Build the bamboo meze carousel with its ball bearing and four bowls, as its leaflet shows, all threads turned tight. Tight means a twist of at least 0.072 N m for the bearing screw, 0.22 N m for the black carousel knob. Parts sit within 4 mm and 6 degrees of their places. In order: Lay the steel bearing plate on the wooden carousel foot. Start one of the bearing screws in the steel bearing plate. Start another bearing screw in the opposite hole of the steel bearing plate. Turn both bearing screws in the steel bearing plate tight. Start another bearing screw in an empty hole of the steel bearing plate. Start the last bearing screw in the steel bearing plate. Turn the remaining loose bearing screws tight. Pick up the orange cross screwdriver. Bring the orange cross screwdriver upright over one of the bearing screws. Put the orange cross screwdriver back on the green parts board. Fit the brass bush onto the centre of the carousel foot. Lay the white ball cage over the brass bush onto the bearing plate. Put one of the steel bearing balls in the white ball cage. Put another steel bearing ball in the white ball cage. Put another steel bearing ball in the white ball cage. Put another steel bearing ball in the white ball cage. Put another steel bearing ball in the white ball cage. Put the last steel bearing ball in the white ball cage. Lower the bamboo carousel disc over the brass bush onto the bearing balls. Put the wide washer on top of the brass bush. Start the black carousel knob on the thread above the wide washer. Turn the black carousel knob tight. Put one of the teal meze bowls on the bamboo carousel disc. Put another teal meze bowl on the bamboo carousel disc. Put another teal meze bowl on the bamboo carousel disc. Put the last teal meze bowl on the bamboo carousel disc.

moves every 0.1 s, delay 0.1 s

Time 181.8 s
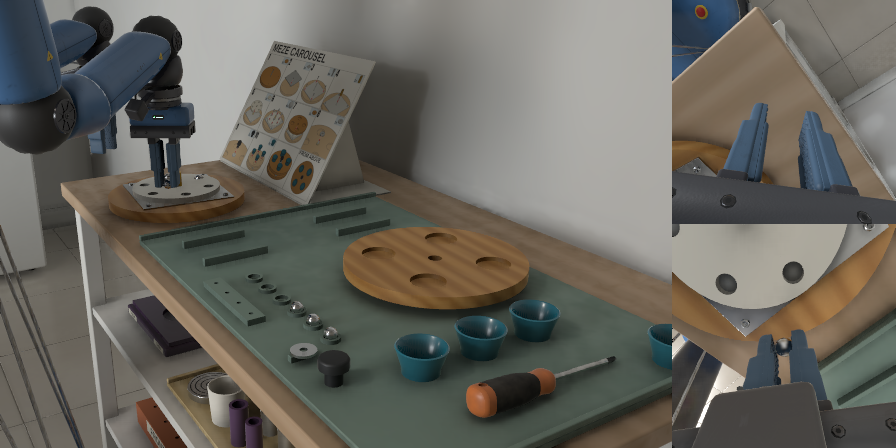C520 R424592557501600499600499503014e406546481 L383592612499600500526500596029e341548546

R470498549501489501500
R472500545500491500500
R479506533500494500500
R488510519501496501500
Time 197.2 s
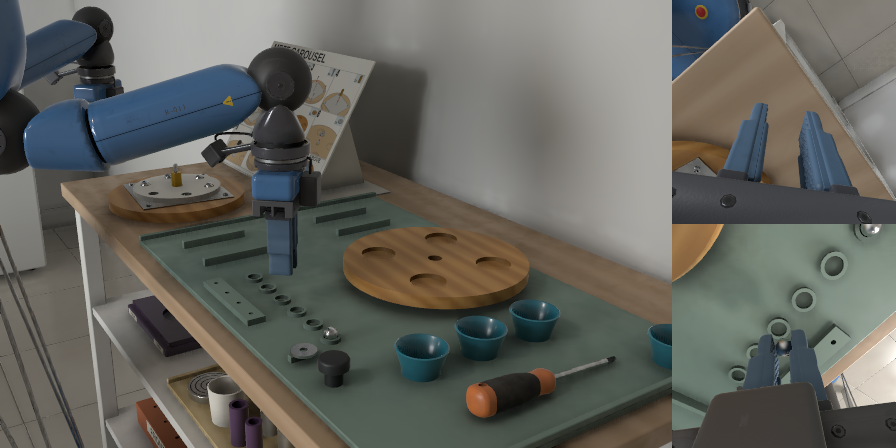C520 R477594474500600499492499400014e398548459 L383593612499600500526500596029e341548546

R468499550501477501500
R467499551501476501500
R468499551501477501500
R468499551501477501500
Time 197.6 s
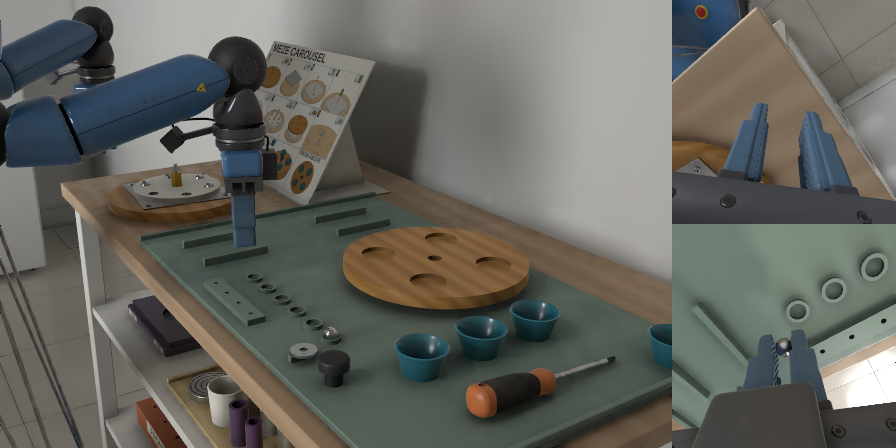C520 R463593496500600499527499404014e395548456 L383592612499600500526500596029e341548546

R468498551501476500500
R468498551501477500500
R468499551501478501500
R468499551501479501500
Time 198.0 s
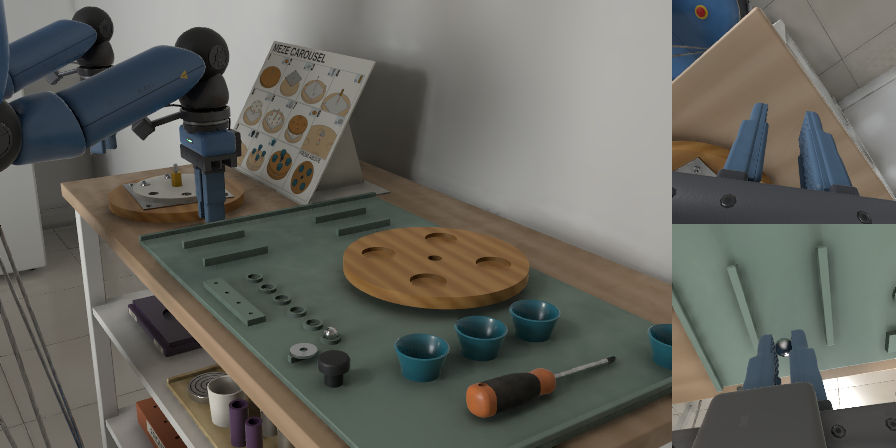C520 R448592518501600499559499419014e400548458 L383592612499600500526500596029e341548546

R468498551500480501500
R468498551500482501500
R467498551501484501500
R467498551501485501500
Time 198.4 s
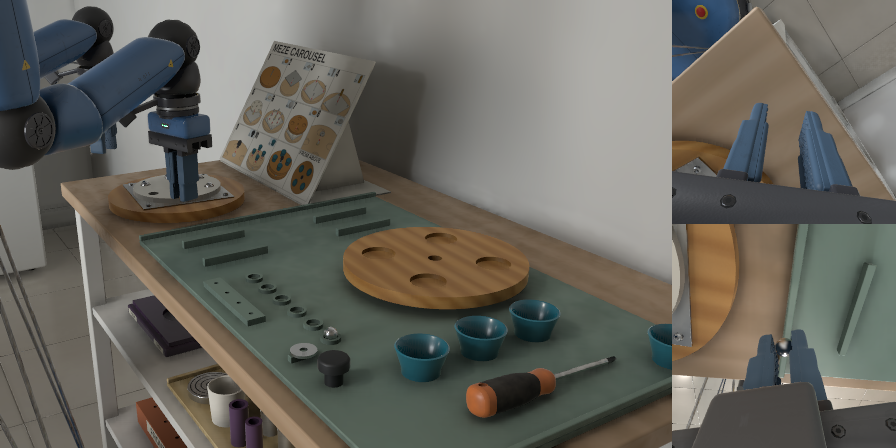C520 R434592541500600499580499440014e405547470 L383592612499600500526500596029e341548546

R468498551501486501500
R470500548501488500500
R478506535501491500500
R487510521500495501500
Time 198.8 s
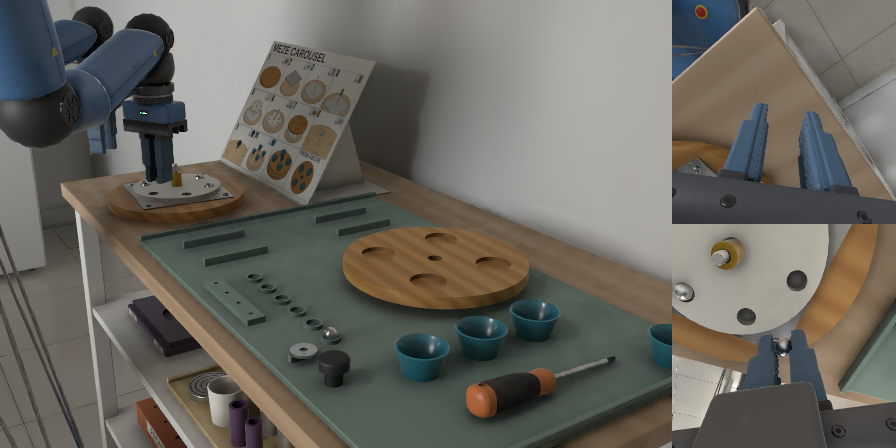C520 R420592562501600500590499457014e405544485 L383592612499600500526500596029e341548546

R495507509
R499502502
R500500500501500500500
hold
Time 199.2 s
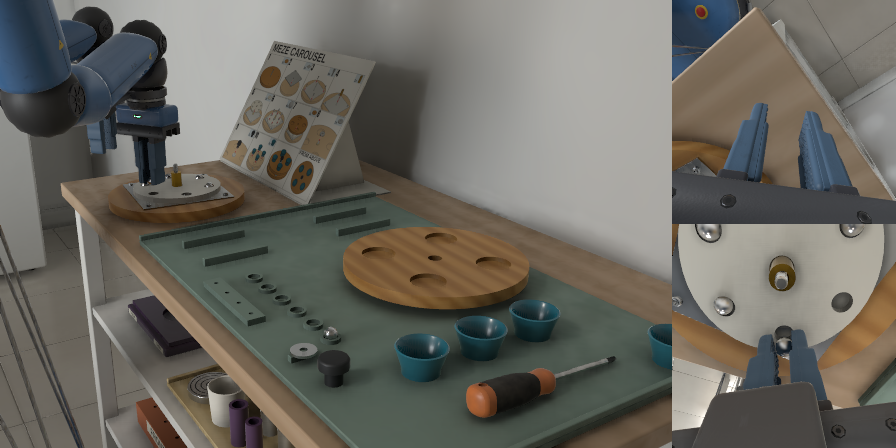C520 R418595565500600500591500459014e405544487 L383592612499600500526500596029e341548546

R500501500
R500505501
R500510500
R500510500
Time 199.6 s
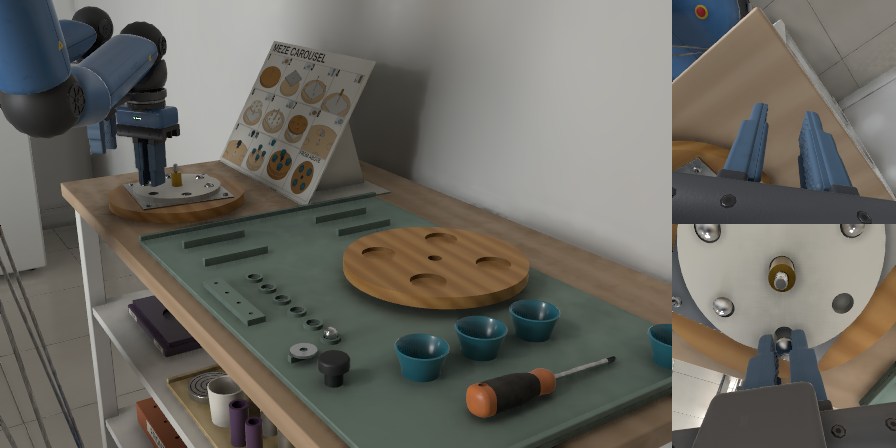C520 R418596565500600500591500459014e405544486 L383592612500600500526500596029e341548546

R500509500500500500510
R500505500500500500509
hold
hold
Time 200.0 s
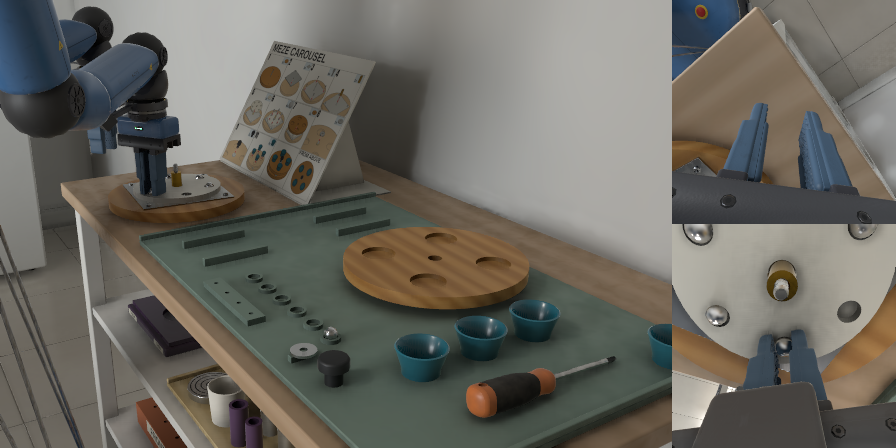C520 R418599565500600500591500459021e405544486 L383592612499600500526500596029e341548546

hold
hold
hold
R500489499
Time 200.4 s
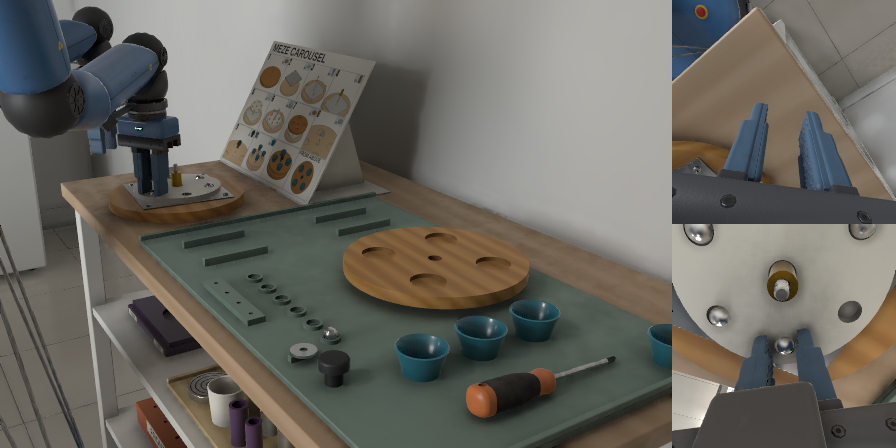C520 R418599565500600500591500459023e405544486 L383592612499600500526500596029e341548546

R502478496
R511479483500504500500
R521486468500508500503
R527494457500511500500
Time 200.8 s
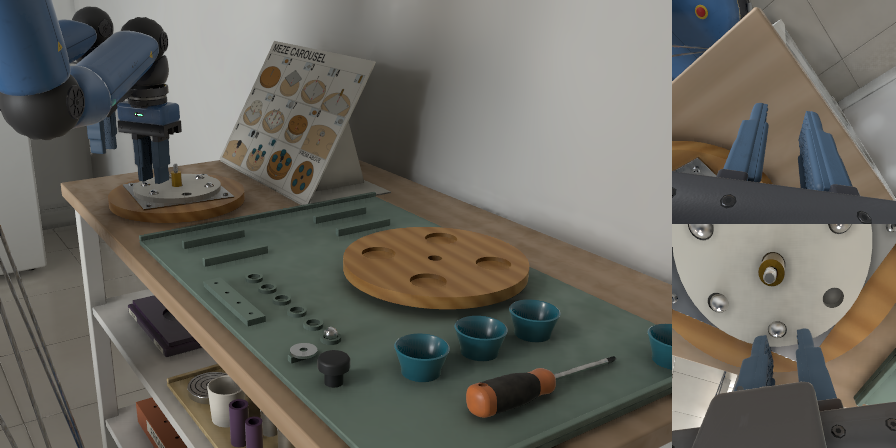C520 R421592560500600500590500455023e406546481 L383593613500600500526500596029e341548546

R530499452500513500505
R532501450499514500500
R532502450499515500500
R531502451499517499500
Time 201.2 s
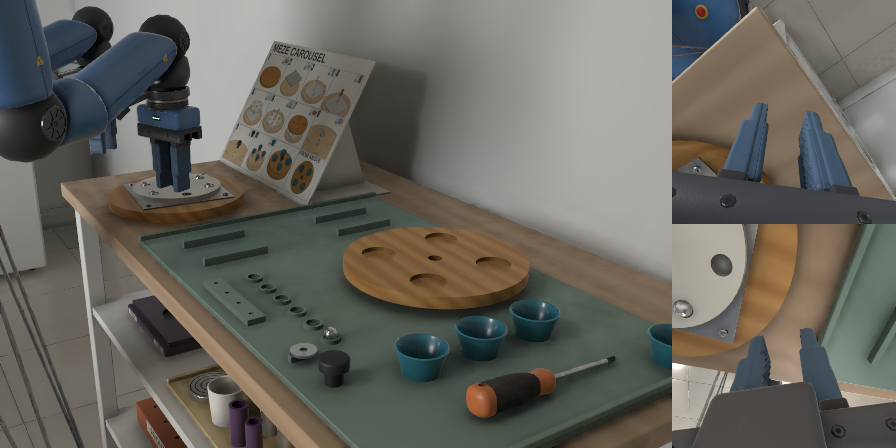C520 R435591539499600500579501438028e404548465 L383592612500600500526500596029e341548546

R531502450499519499500
R532502450499520499500
R532502450499521499500
R532502450499522500500
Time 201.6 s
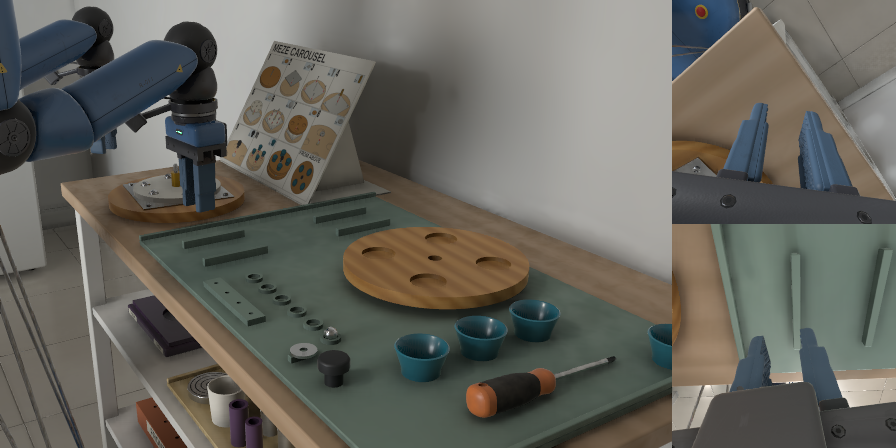C520 R449592517500600500558500418028e398548456 L383592612500600500526500596029e341548546

R532502451500523500500
R531503450499523499500
R532502450499523499500
R532502450499523499500
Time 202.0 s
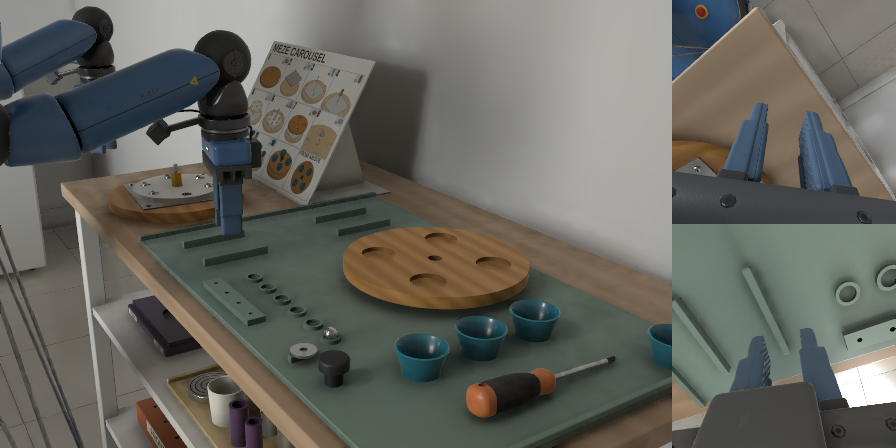C520 R463593495500600501526501403028e395548456 L383592612500600500526500596029e341548546

R532502450499523499500
R533502450499522500500
R533501450499521500500
R532501450499519500500
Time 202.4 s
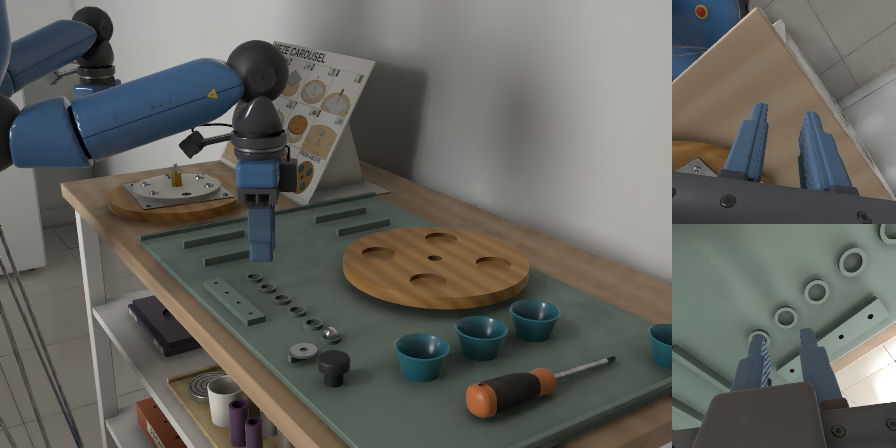C520 R477593473499600501492501400028e401548460 L383592612500600500526500596029e341548546

R532502451499518500500
R532502451498517499500
R530503453498514499500
R522508466499510500500
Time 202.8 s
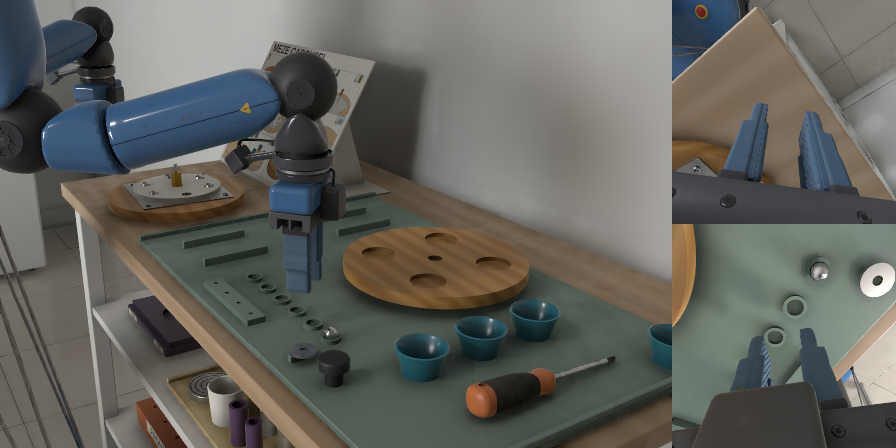C520 R491594452500600500466500406028e414547458 L383592612500600500526500596029e341548546

R513511481500506500500
R505508492
hold
R500500500
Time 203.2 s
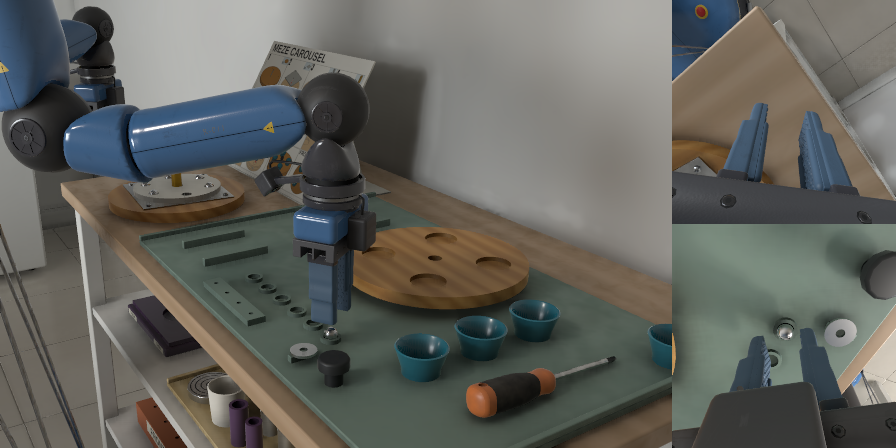C520 R496598444500600501459500409028e418547457 L383592612499600500526500596029e341548546

hold
hold
hold
R500506500
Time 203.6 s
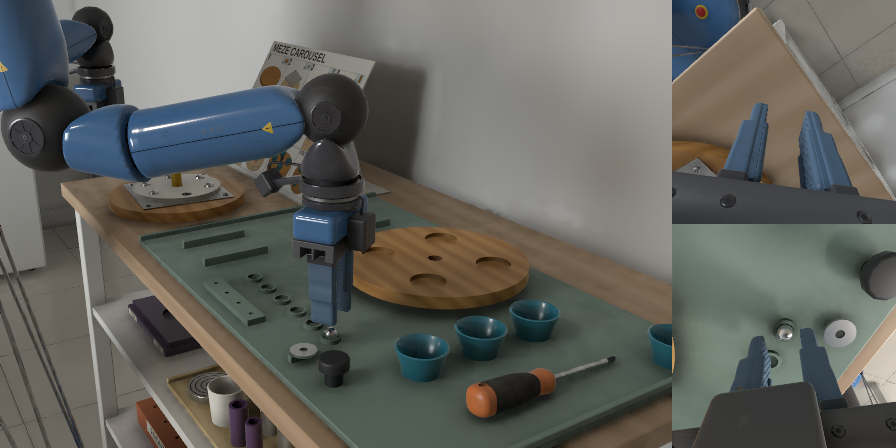C520 R496598444500600500459500409028e418547457 L383592612499600500526500596029e341548546

R499512500
R499514500
R499512500
R500507500
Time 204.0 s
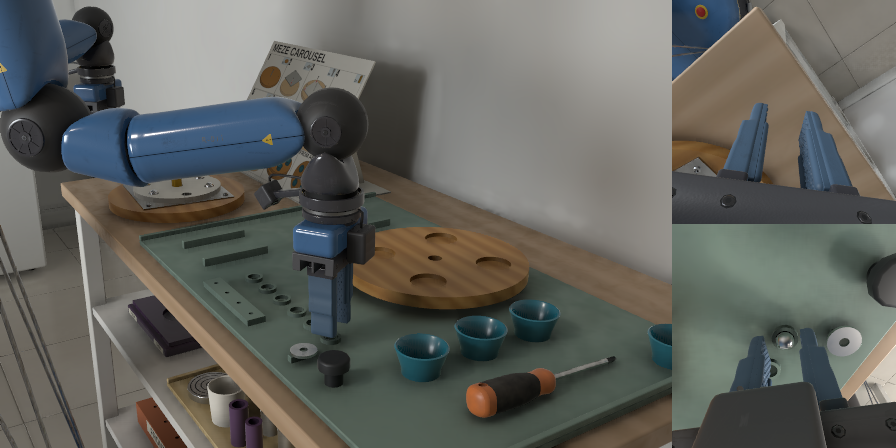C520 R496603444500600500459500409028e417547457 L383592612499600500526500596029e341548546

hold
hold
R500500500500500500472
hold
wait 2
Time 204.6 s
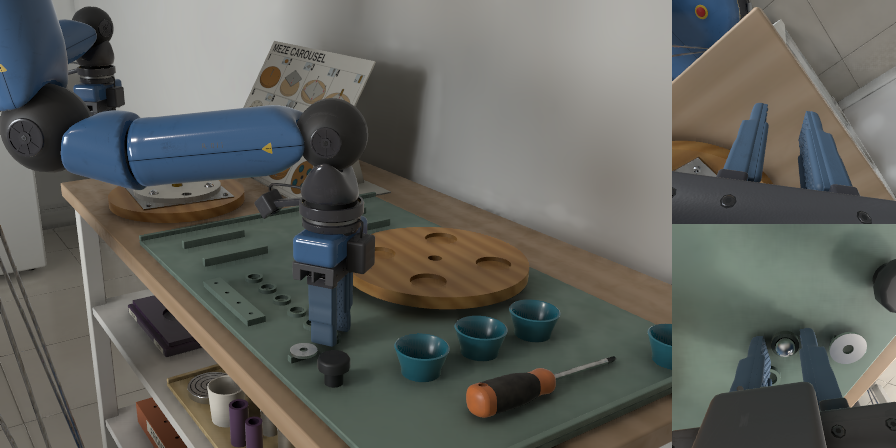C520 R496604444500600500459500409028e417547457 L383592612499600500526500596029e341548546

hold
hold
hold
hold
R499488500
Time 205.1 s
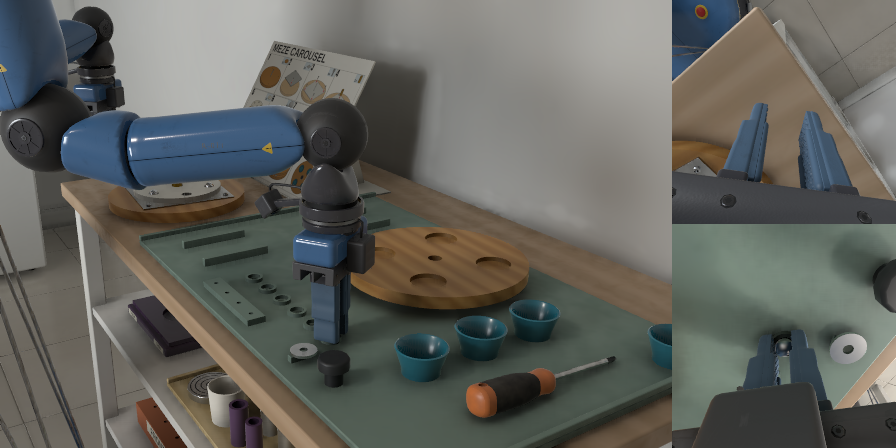C520 R496604444500600500459500409014e417547457 L383592612499600500526500596029e341548546

R498477503500499500500
R491477518500495500500
R482483535500490500500
R475490546500486500500
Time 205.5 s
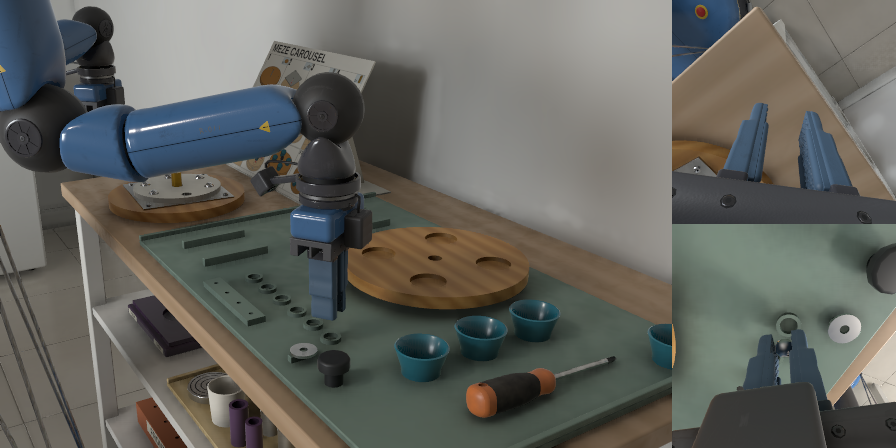C520 R493596450500600500464500407014e413547459 L383592612499600500526500596029e341548546

R472496552500483500500
R472498554500481500500
R472499554501480501500
R472499553501479501500
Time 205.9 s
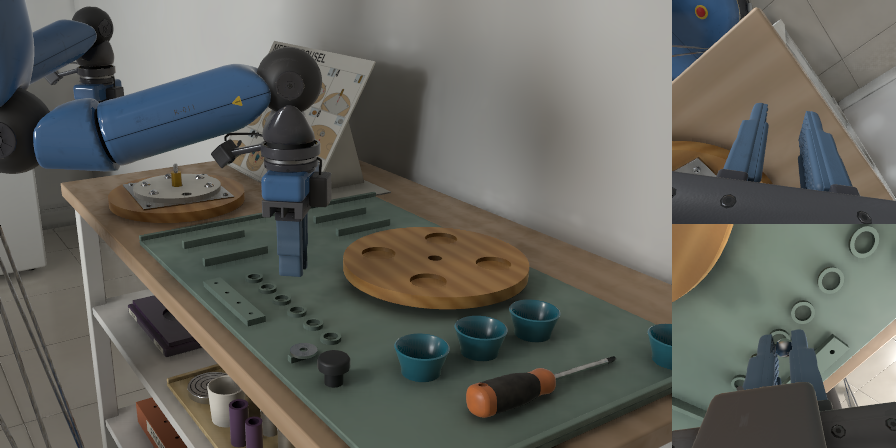C520 R481593473501600499490499400014e402548460 L383592612499600500526500596029e341548546

R472499553501478501500
R471499554501478501500
R471499554501478500500
R472499554501478500500
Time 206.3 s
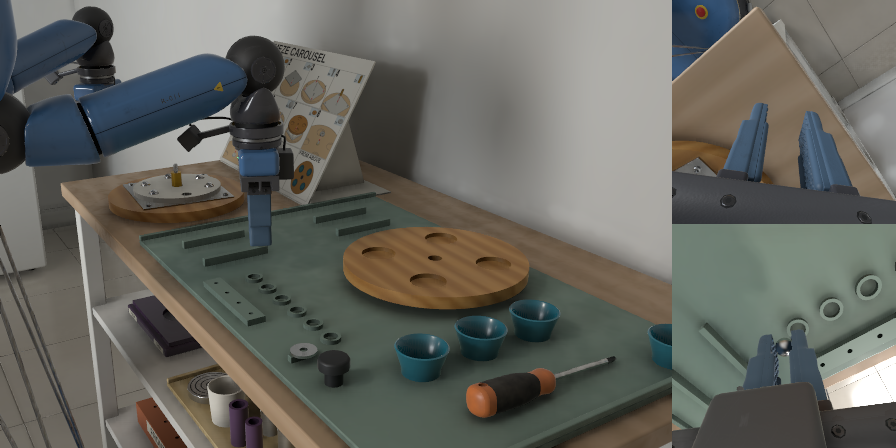C520 R468593497500600499524499403014e399548459 L383592612499600500526500596029e341548546

R472499554501478501500
R472498554501478501500
R472498554501479501500
R472499555501481501500
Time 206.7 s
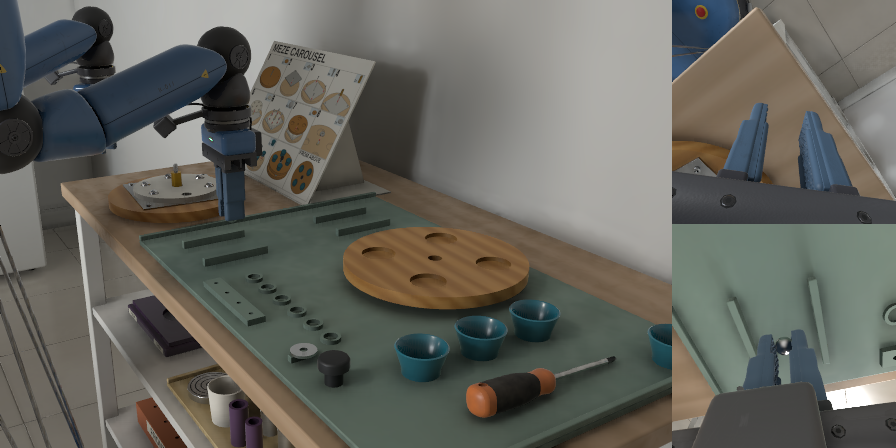C520 R456592520500600499555499416014e404548463 L383592612499600500526500596029e341548546

R472499555500482500500
R472498554500483500500
R472498554501484501500
R472498554501486501500
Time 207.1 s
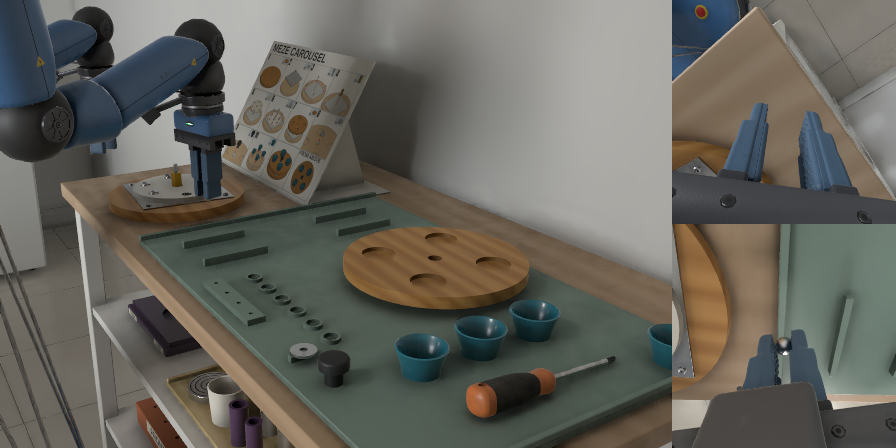C520 R443592544501600499575499434014e408546476 L383592612499600500526500596029e341548546

R473499551501488501500
R481505538501491500500
R489511522501495500500
R495508510
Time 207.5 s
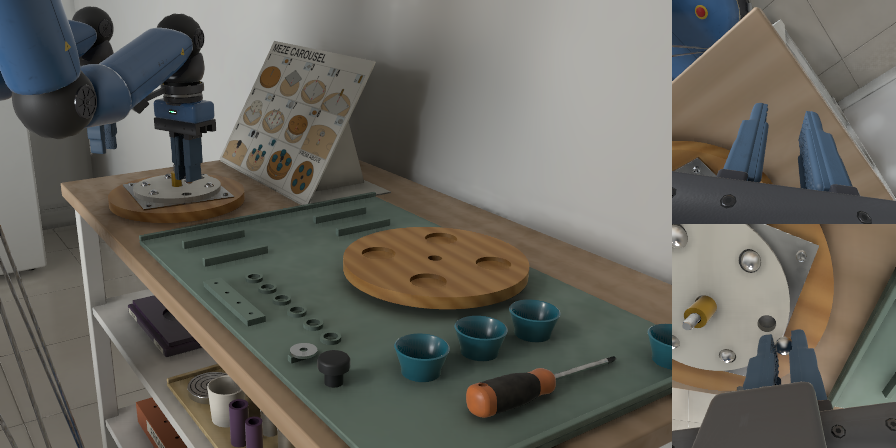C520 R433593563501600500585499447014e409543488 L383593613499600500526500596029e341548546

hold
hold
hold
R500505500
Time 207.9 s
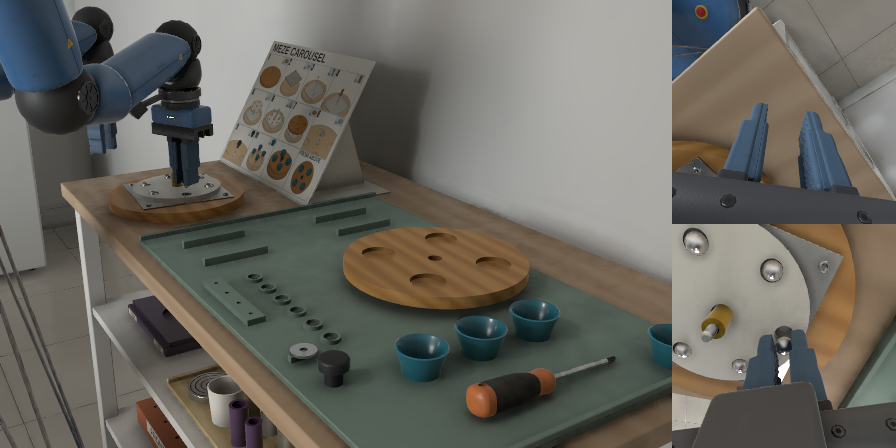C520 R432594564500600500585500447014e409543488 L383592612499600500526500596029e341548546

R500511500
R500511500
R500509499500500500510
R500505499500500500509
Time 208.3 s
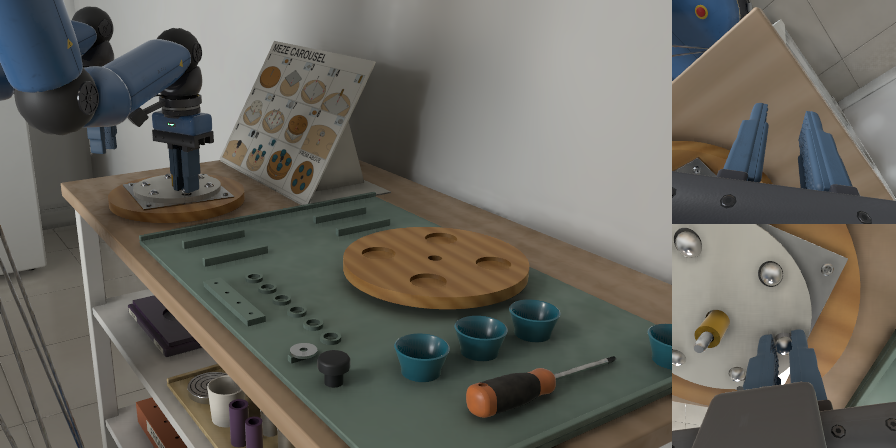C520 R432599564500600500585500447014e409543488 L383593612499600500526500596029e341548546

hold
hold
hold
hold
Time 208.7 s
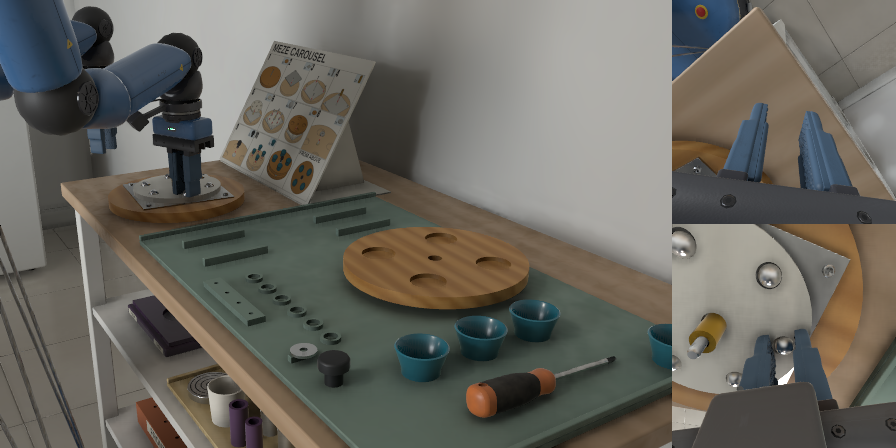C520 R432599564500600500585500447023e409543488 L383592612499600500526500596029e341548546

hold
hold
R500492500
R500484500
R500481501
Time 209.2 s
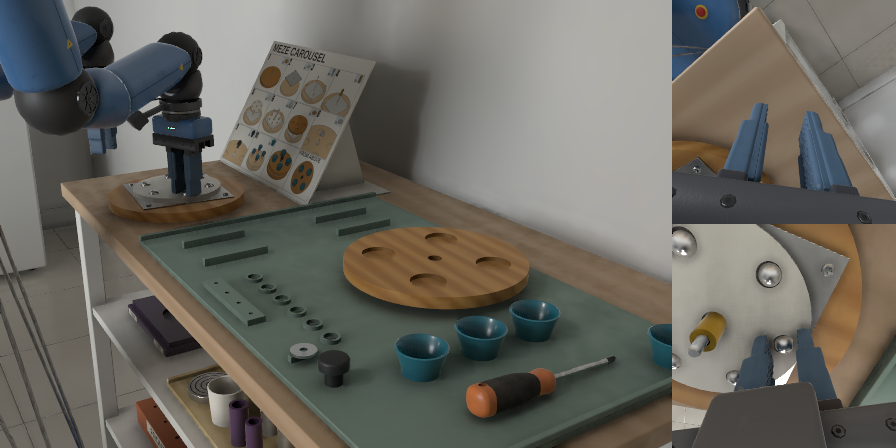C520 R432597564500600500585500447023e409543488 L383592612499600500526500596029e341548546

R500483500
R500489500
hold
hold
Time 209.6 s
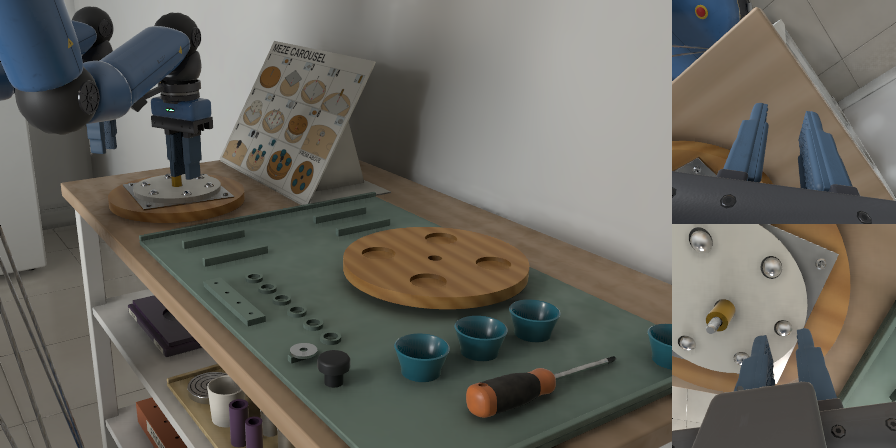C520 R432591564500600500585500447023e410543488 L383592612499600500526500596029e341548546

hold
B500497500
B501487500
B502474500
B503462500
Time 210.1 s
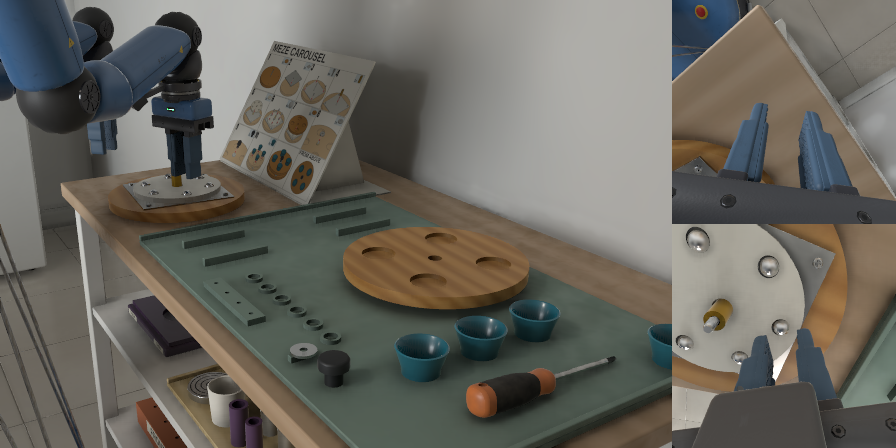C520 R434591562500600499585499447023e413543484 L385593610500600499526501596029e344548542

B503453500
B503447501
B503446501
B504448500
